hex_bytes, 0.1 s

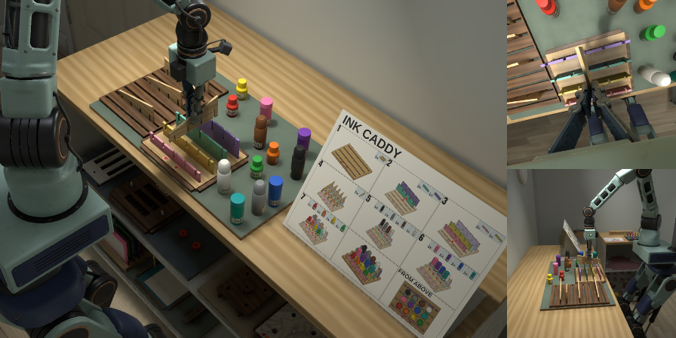R -94 973 1127, 0 100 0, 69 0 -72, 4. Base. Camera 1910, 4 71 70, 100 -5 0

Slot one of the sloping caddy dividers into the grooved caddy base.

7F97FE84E800800800FFF800800800
